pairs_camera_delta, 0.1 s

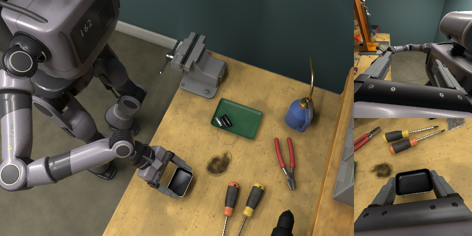R 8 181 978, 72 55 43, -43 83 -35, 77. L 13 -429 928, -64 70 -30, -76 -54 36, 94. Camera 1901, 0 -48 -88

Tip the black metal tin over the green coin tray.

R: position x=-3 y=+13 z=+16 rotation rx=-4.3 ry=-2.4 rz=-1.0 grip=-6 | L: position x=+0 y=+0 z=+0
